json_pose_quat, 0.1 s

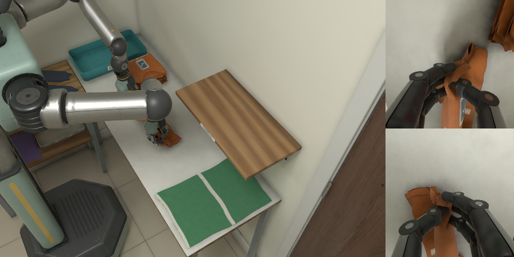R 480 -177 818, 7 -5 -100, -100 0 -7, 3, tips 0 -12 145, 23 -4 144, 0 9 148, -23 0 146. L 478 108 818, 8 1 -100, 100 2 8, 5, tips 0 10 145, 23 1 146, 0 -12 147, -23 -6 146. Base. Camera 80 -1090 2130, 33 53 -78, 85 -52 1
{"right": {"position": [0.480, -0.177, 0.818], "rotation": [0.008, -0.706, 0.707, -0.044], "gripper": 0.003, "thumb": [0.000, -0.012, 0.145], "index": [0.023, -0.004, 0.144], "middle": [0.000, 0.009, 0.148], "ring": [-0.023, 0.000, 0.146]}, "left": {"position": [0.478, 0.108, 0.818], "rotation": [0.026, 0.699, 0.714, 0.029], "gripper": 0.005, "thumb": [0.000, 0.010, 0.145], "index": [0.023, 0.001, 0.146], "middle": [0.000, -0.012, 0.147], "ring": [-0.023, -0.006, 0.146]}, "base": [0.000, 0.000, 0.000]}

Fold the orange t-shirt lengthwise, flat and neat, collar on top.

{"right": {"position": [0.475, -0.177, 0.809], "rotation": [0.006, -0.706, 0.707, -0.035], "gripper": 0.000, "thumb": [0.000, 0.001, 0.139], "index": [0.023, -0.006, 0.143], "middle": [0.000, -0.002, 0.143], "ring": [-0.023, -0.007, 0.143]}, "left": {"position": [0.474, 0.109, 0.809], "rotation": [0.018, 0.699, 0.714, 0.023], "gripper": 0.000, "thumb": [0.000, -0.003, 0.138], "index": [0.023, 0.005, 0.143], "middle": [0.000, -0.004, 0.144], "ring": [-0.023, -0.001, 0.144]}}
